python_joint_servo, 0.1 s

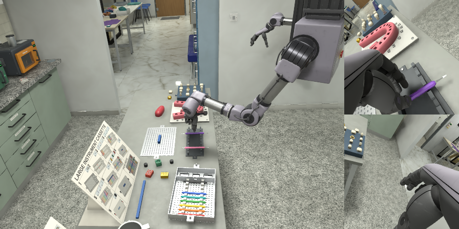R joints 2 81 92 80 -56 2, 489 -630 332, 0 0 -100, 100 0 0, 96, tips 15 -12 123, 26 105 124, 5 106 125, -16 106 122, -40 102 103. L joints 22 5 78 33 -82 -59, 546 227 56, -3 5 -100, -53 85 6, 13, tips 15 -33 125, 22 -61 125, 5 -61 125, -11 -40 66, -27 -38 59. Torso joints 786. Base. Camera -191 1368 946, 53 -68 -50, -81 -58 -8
right.servo_j([0.040, 1.416, 1.605, 1.393, -0.971, 0.041])
right.gripper.move(0.096)
right.move_thumb(0.015, -0.012, 0.123)
right.move_index(0.026, 0.105, 0.124)
right.move_middle(0.005, 0.106, 0.125)
right.move_ring(-0.016, 0.106, 0.122)
right.move_little(-0.040, 0.102, 0.103)
left.servo_j([0.381, 0.083, 1.367, 0.581, -1.437, -1.023])
left.gripper.move(0.013)
left.move_thumb(0.015, -0.033, 0.125)
left.move_index(0.022, -0.061, 0.125)
left.move_middle(0.005, -0.061, 0.125)
left.move_ring(-0.011, -0.040, 0.066)
left.move_little(-0.027, -0.038, 0.059)
torso.move(0.786)
base.move(0.000, 0.000, 0.000)

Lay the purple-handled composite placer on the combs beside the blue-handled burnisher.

right.servo_j([0.041, 1.415, 1.605, 1.392, -0.972, 0.041])
left.servo_j([0.378, 0.082, 1.314, 0.585, -1.390, -1.053])
left.move_thumb(0.015, -0.033, 0.124)
left.move_middle(0.005, -0.060, 0.125)
left.move_little(-0.027, -0.038, 0.058)
